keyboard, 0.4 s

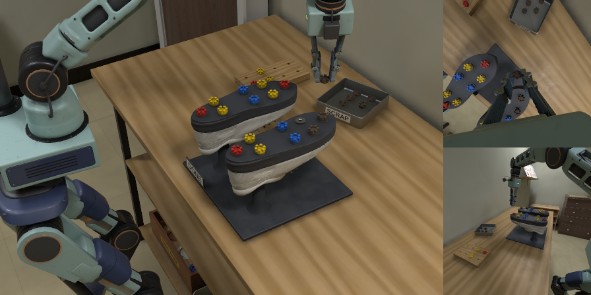R 195 785 1268, 0 99 13, 100 0 -1, 22. Base. Camera 1044, -3 62 79, 100 6 0

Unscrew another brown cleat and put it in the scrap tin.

> d44 f44 w67 i6 e13 l1 x21
